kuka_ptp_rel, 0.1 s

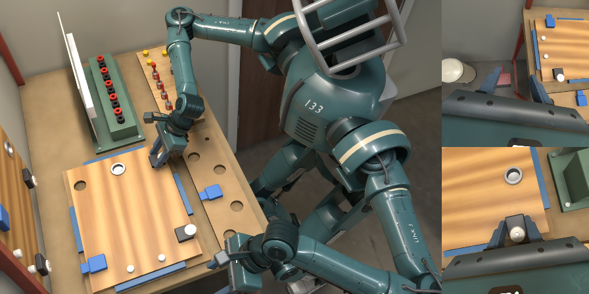R joints 89 40 -97 119 -127 79 85, 485 -122 37, 54 0 -84, 0 -100 0, 39. L joints 73 79 -57 122 -102 72 28, 469 319 151, 58 -15 -80, -26 -97 -1, 60. Torso joints 338. Base. Camera 576 644 1079, -21 -56 -80, -93 36 0

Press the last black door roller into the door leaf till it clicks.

R: PTP_REL {A1 -0.16, A2 0.06, A3 -0.39, A4 -0.17, A5 0.08, A6 -0.37, A7 -0.02}
R: GRIP(0.0)
L: PTP_REL {A1 -0.37, A2 -0.07, A3 0.49, A4 0.01, A5 -0.02, A6 0.16, A7 0.00}
